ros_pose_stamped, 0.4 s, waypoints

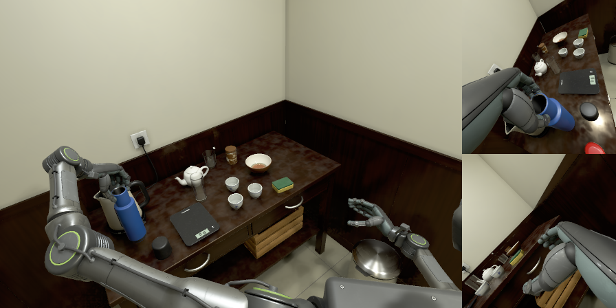R 778 -29 28, 18 98 -8, 98 -17 13, 100, tips 18 -3 148, 25 115 149, 5 114 149, -15 115 145, -33 116 126. L 515 862 313, 0 -1 -100, -98 20 0, 46, tips 19 -24 148, 26 -89 149, 5 -87 149, -15 -81 144, -32 -82 130. Camera -99 237 904, 81 23 -54, 20 -97 -11
right_pose: {position: {x: 0.7784, y: -0.0293, z: 0.0284}, orientation: {x: -0.532, y: -0.507, z: -0.547, w: 0.401}}
right_gripper: {position: 0.0999}
right_thumb: {thumb_x: 0.0176, thumb_y: -0.0032, thumb_z: 0.1477}
right_index: {index_x: 0.0251, index_y: 0.1146, index_z: 0.1492}
right_middle: {middle_x: 0.0047, middle_y: 0.1144, middle_z: 0.1490}
right_ring: {ring_x: -0.0148, ring_y: 0.1147, ring_z: 0.1449}
right_little: {little_x: -0.0328, little_y: 0.1160, little_z: 0.1260}
left_pose: {position: {x: 0.5150, y: 0.8621, z: 0.3126}, orientation: {x: 0.633, y: -0.774, z: 0.005, w: 0.004}}
left_gripper: {position: 0.0460}
left_thumb: {thumb_x: 0.0191, thumb_y: -0.0242, thumb_z: 0.1478}
left_index: {index_x: 0.0258, index_y: -0.0886, index_z: 0.1494}
left_middle: {middle_x: 0.0047, middle_y: -0.0873, middle_z: 0.1491}
left_ring: {ring_x: -0.0146, ring_y: -0.0806, ring_z: 0.1443}
left_little: {little_x: -0.0322, little_y: -0.0822, little_z: 0.1298}

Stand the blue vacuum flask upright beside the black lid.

right_pose: {position: {x: 0.7782, y: -0.0295, z: 0.0285}, orientation: {x: -0.532, y: -0.506, z: -0.548, w: 0.401}}
right_gripper: {position: 0.1001}
right_thumb: {thumb_x: 0.0176, thumb_y: -0.0028, thumb_z: 0.1478}
right_index: {index_x: 0.0251, index_y: 0.1149, index_z: 0.1492}
right_middle: {middle_x: 0.0047, middle_y: 0.1146, middle_z: 0.1490}
right_ring: {ring_x: -0.0147, ring_y: 0.1146, ring_z: 0.1449}
right_little: {little_x: -0.0330, little_y: 0.1156, little_z: 0.1263}
left_pose: {position: {x: 0.5122, y: 0.8748, z: 0.2503}, orientation: {x: 0.643, y: -0.766, z: -0.001, w: 0.005}}
left_gripper: {position: 0.0316}
left_thumb: {thumb_x: 0.0208, thumb_y: -0.0597, thumb_z: 0.1368}
left_index: {index_x: 0.0242, index_y: -0.0638, index_z: 0.1432}
left_middle: {middle_x: 0.0056, middle_y: -0.0734, middle_z: 0.1449}
left_ring: {ring_x: -0.0146, ring_y: -0.0805, ring_z: 0.1444}
left_little: {little_x: -0.0323, little_y: -0.0820, little_z: 0.1298}
